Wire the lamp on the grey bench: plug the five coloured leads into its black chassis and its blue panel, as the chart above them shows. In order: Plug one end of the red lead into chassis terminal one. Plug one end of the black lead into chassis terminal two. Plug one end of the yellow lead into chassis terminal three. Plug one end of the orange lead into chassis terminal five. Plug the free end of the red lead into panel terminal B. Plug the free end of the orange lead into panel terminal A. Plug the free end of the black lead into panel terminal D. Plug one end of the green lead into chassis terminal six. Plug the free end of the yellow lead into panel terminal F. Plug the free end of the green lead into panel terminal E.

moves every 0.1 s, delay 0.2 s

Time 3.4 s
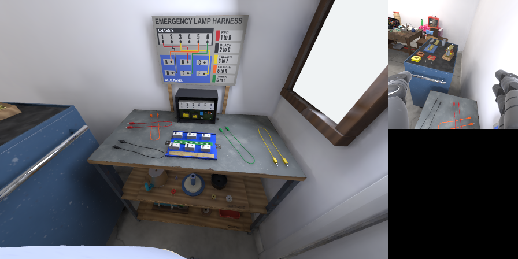C538 R464477372408539505500486599152t500408677i515590678m485590678e581430263 E527538

R498499499
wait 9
R498499500
R498496500e501498503
R498493499e501494502
R498489499e501490502
R499487499e501488502
R499483500e501485503
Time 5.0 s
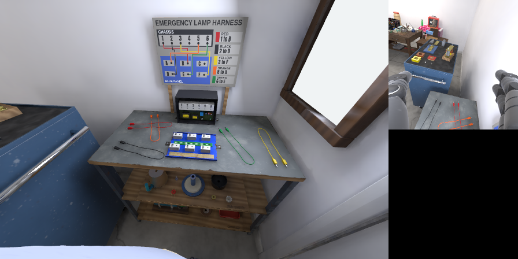C538 R464477372408539505500486599152t500408677i515590678m485590678e580430263 E527538

R498480500e501482503
R497478499e502480502
R498475499e502480502
R499473499e502480502
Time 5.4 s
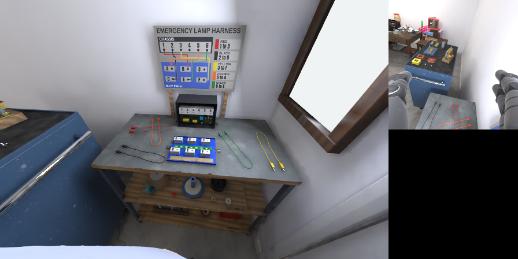C538 R464477372408539505500486599152t500408677i515590678m485590678e580430263 E527538

R499475500e502480502
R498477500e502480503
R498479499e501480503
R498479499e501480502
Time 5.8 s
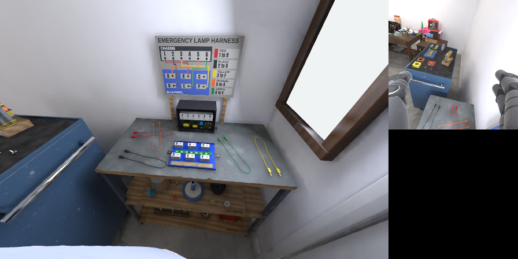C538 R464475372408539505500486599152t500408677i515590678m485590678e581430263 E527538

R498479499e501481502
R498479499e501481503
R498479500e501481503
R498480500e501481503
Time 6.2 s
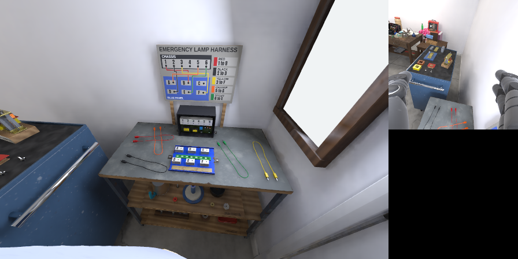C538 R464475372408539505500486599152t500408677i515590678m485590678e581430263 E527538

R498478499e502481503
R498478499e502481502
R498479499e501481503
R498481499e501481503
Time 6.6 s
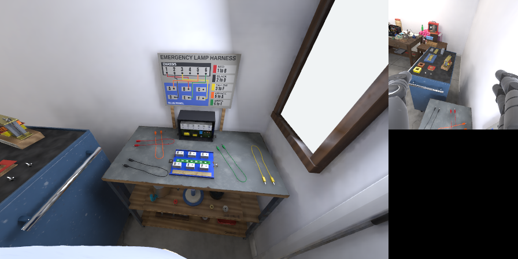C538 R464475372408539505500486599152t500408677i515590678m485590678e581430263 E527538

R498480500e501481503
R498480500e501481503
R498478499e502481503
R498478499e502481502
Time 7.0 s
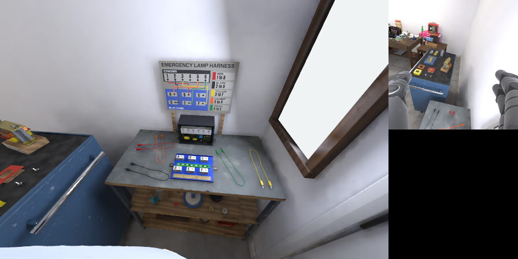C538 R464476372408539505500486599152t500408677i515590678m485590678e581430263 E527538

R498479499e501481503
R497479499e501481503
R497480499e501481503
R498478500e501481503
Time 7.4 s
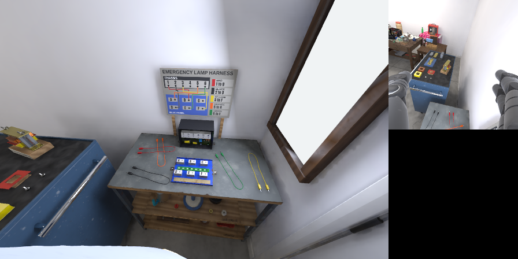C538 R464475372408539505500486599152t500408677i515590678m485590678e581430263 E527538

R498478500e501481503
R498479499e502481503
R498480499e502481503
R498478499e501480503
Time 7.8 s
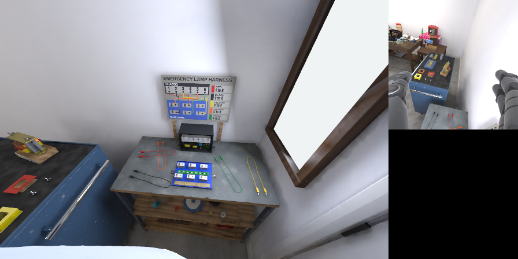C538 R464475372408539505500486599152t500408677i515590678m485590678e581430263 E527538

R498478499e501480503
R498478499e501481503
R498479500e502481503
R498480500e501481503
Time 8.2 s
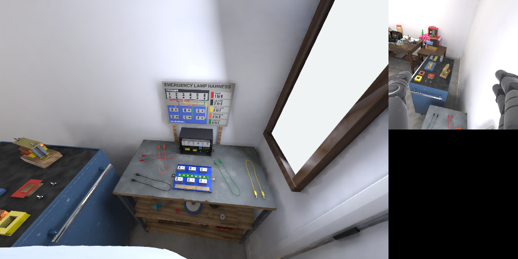C538 R464475372408539505500486599152t500408677i515590678m485590678e580430263 E527538

R497479499e501481503
R497478499e502481503
R498479499e502481503
R498479499e501481503
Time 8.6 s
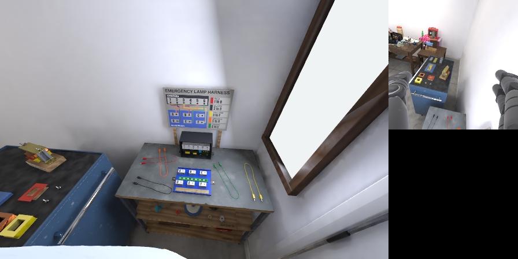C538 R464475372408539505500486599152t500408677i515590678m485590678e580430263 E527538

R498479499e501481503
R498479499e502481503
R498480499e501481503
R497483499e501481503
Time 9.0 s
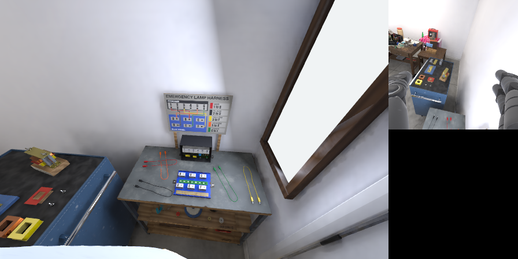C538 R464475372408539505500486599152t500408677i515590678m485590678e581430262 E527538

R497486499e500482504
R498489500e501488504
R498492500e501494503
Re502499503
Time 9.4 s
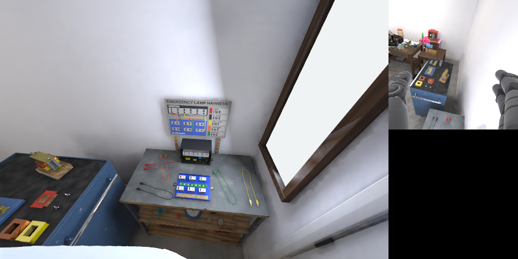C538 R464477372408539505500486599152t500408677i515590678m485590678e580430263 E527538

hold
hold
hold
hold
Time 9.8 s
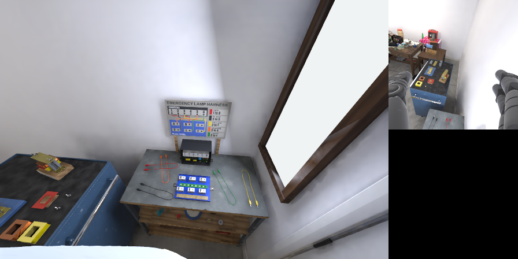C538 R464477372408539505500486599152t500408677i515590678m485590678e580430263 E527538

R499499499
B499501501
R501499499 B499502501
R501499499 B499502501
R502499500 B499502502
R503499500500501500500 B498503502
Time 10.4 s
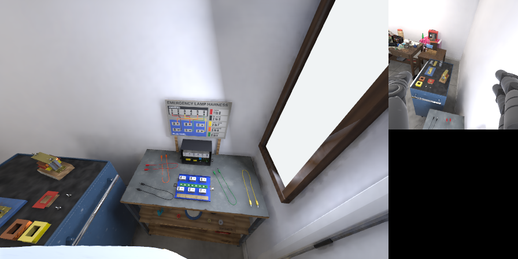C538 R465477372408539505500486599152t500408677i515590678m485590678e581430263 E527538

R504499500 B498504502
R504499499 B498504503
R505499500 B498504503
R507499500500501499500 B498505503
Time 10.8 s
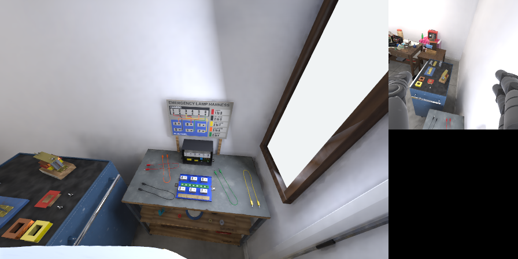C538 R467477372408539506501486599152t500408677i515590678m485590678e582430262 E527538

R509499500 B497505503
R508499500500501500500 B497506504
R508499499 B497506504
R509499501 B496506504
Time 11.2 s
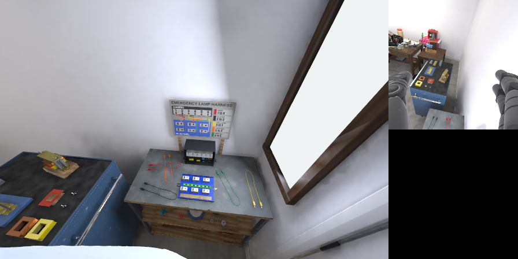C538 R471477372408539507501486599152t500408677i515590678m485590678e585431260 E527538

R511499501500501500500e506501499 B496507505
R512499500 B496508505
R511499499500501499500 B496508505
R513499500500501499500 B495508505
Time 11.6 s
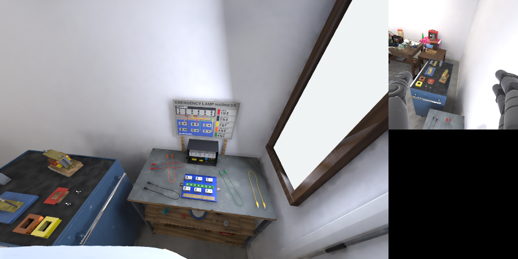C538 R476477373408539508503486599152t500408677i515590678m485590678e587431259 E527538

R514499500500501500500 B495509506
R515499499500501500500 B495509506
R515499500500501500500 B495509506
R515499500500501500500e508502496 B495510507
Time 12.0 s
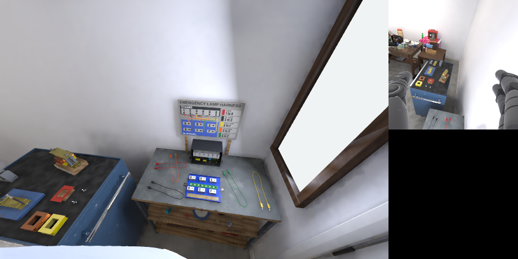C538 R483477373408539510504486599152t500408677i515590678m485590678e591431257 E527538

R516500500500502499500 B495510507
R515499500 B494510507
R518498498500501500500 B494511507
R519499498500501500500 B494512507
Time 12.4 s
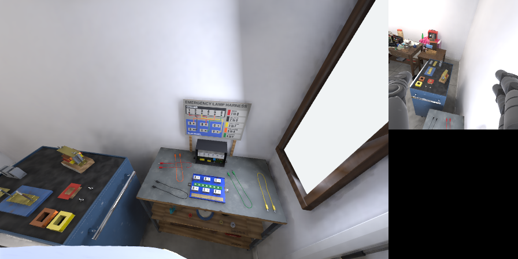C538 R491477373409539512507486599152t500408677i515590678m485590678e594431254 E527538

R520500500500502500500 B494512508
R519499500 B493512508
R519499499500502499500e510502495 B493512508
R520499498e509502494 B493512508
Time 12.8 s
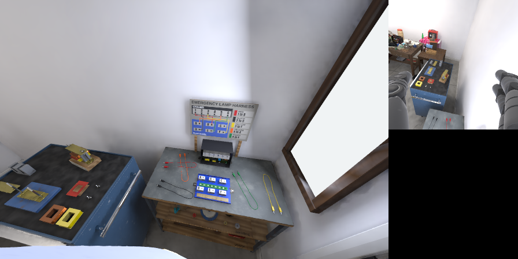C538 R500477373409539514509486599152t500408677i515590678m485590678e600432251 E527538

R521498498500502499500e512503494 B493513509
R522499499500502500500e515505495 B493513509
R522500499e515505495 B493513509
R523500498500501500500 B493513509
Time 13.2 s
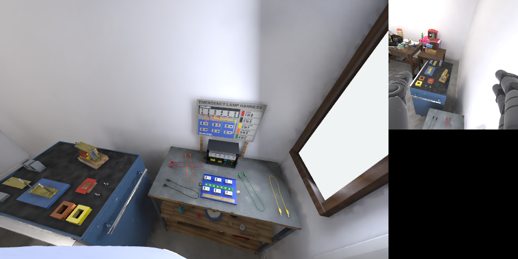C538 R510477373410539516512486598152t500408677i515590678m485590678e604433248 E527538

R524499498500502500500 B492514509
R523499497500502499500 B492515509
R522498497500502499500 B492514509
R523498498500502499500e522509493 B492514510
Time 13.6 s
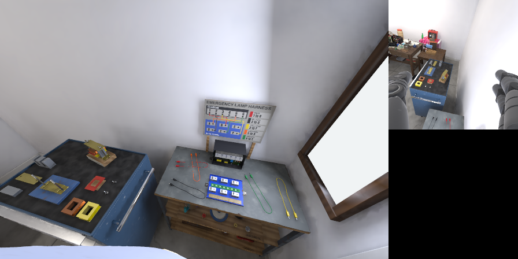C538 R521477372410539519514486598152t500408677i515590678m485590678e609434244 E527538

R525499497500502500500e525512492 B492515510
R527499497500502500500e524512491 B492515510
R526499497500502500500e523511491 B492515510
R525498496500502500500e522510491 B492515510
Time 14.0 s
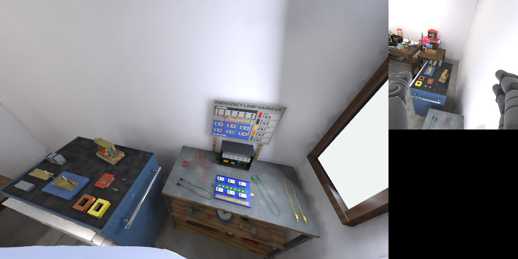C538 R533477372410539521517486597152t500408677i515590678m485590678e618438240 E527538

R524499496500502499500e522511490 B492515510
R525499495500502499500e522512490 B492516510
R526499495500502499500e521512490 B492516510
R526499496500502500500e521512490 B491515510
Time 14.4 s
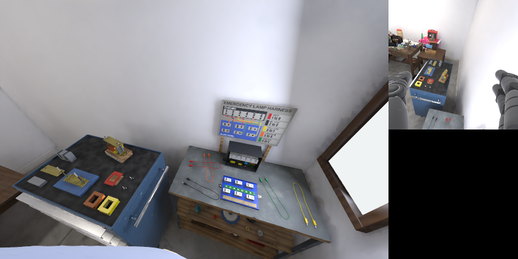C538 R544477370411539524520485597152t500408677i515590678m485590678e626442234 E527538

R526499496500502500500e520513490 B491515510
R527499494500502500500e520513489 B491516511
R525498494500502499500e519513489 B492516511
R525499495500502499500e519513489 B492516510
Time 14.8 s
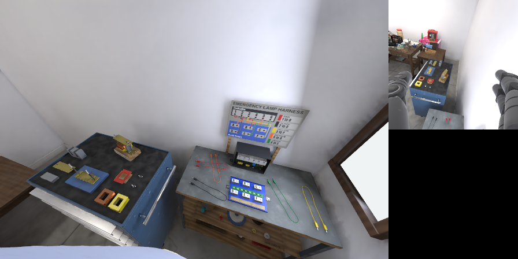C538 R557477369412539527523485596152t500408677i515590678m485590678e634446229 E527538

R526499495500502500500e519514488 B491516510
R526499494500503500500e519514488 B491515510
R526498493e518514488 B491515511
R527499492500502499500e517514489 B491516511
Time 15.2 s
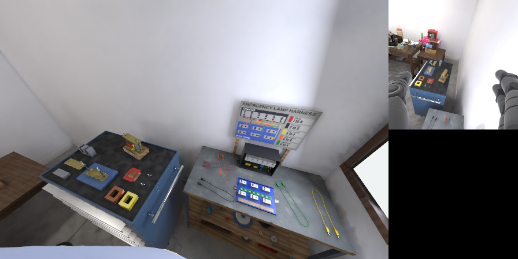C538 R569477367413539529526485596152t500408677i515590678m485590678e641451223 E527538

R526499494500502499500e516514489 B492516510
R524498494500502500500e516514490 B492515510
R526499494500502500500e516515489 B491516510
R525499492500502499500e515515489 B491516510
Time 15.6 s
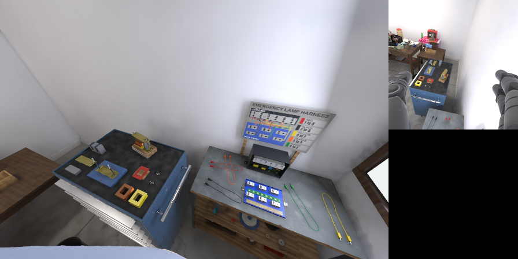C538 R581477364414539532529485595152t500408677i515590678m485590678e647456219 E527538

R524498492500502499500e514515489 B492515510
R524498492500502500500e514514490 B492515510
R526499493500502500500e514514489 B492515510
R524499492499502500500e513514489 B492515510
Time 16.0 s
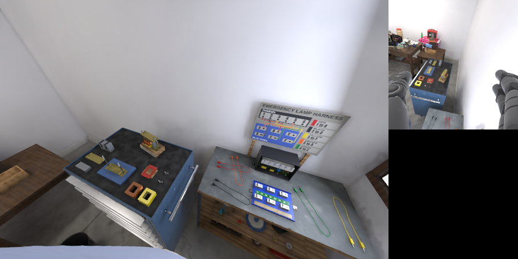C538 R593477361415539535531485594152t500408677i515590678m485590678e652461213 E527538

R523498492500502500500e512514489 B492515510
R523499492500502499500e511514490 B492515510
R523498491500502499500e511514490 B492514510
R521498492500502500500e511513491 B492514509
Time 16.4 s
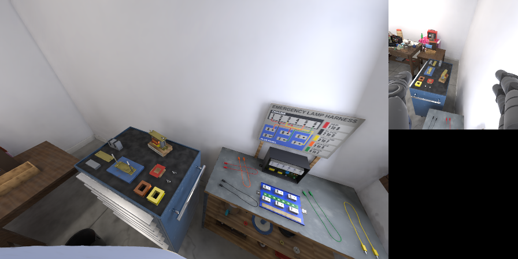C538 R605477358416539537534485593152t500408677i515590678m485590678e656466208 E527538

R523498491500502500500e511513491 B492514509
R522499492500502499500e510513491 B492514509
R521499492500502499500 B493513509
R520498491500502500500 B493513509
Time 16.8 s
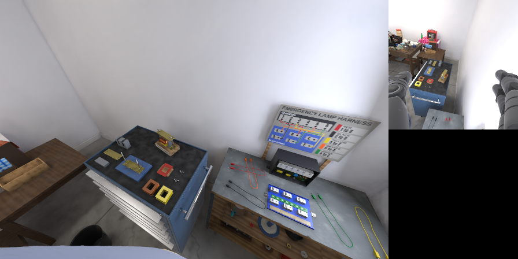C538 R615477355417539540537486592152t500408677i515590678m485590678e659470204 E527538

R520498491 B493513509
R519499492500502500500e510514493 B493513509
R519499492e509513493 B493513508
R518498491500502499500e508512493 B493512508
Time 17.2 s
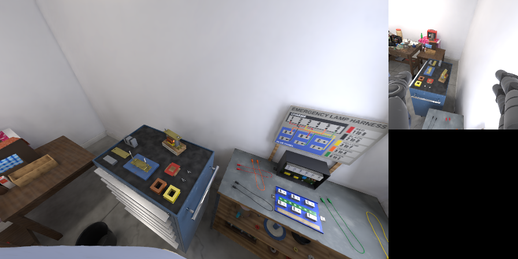C538 R625477352418539542539486591152t500408677i515590678m485590678e662474200 E527538

R518498491 B494512508
R517498492 B494511508
R517499493500502500500 B494511507
R516499492 B494511507
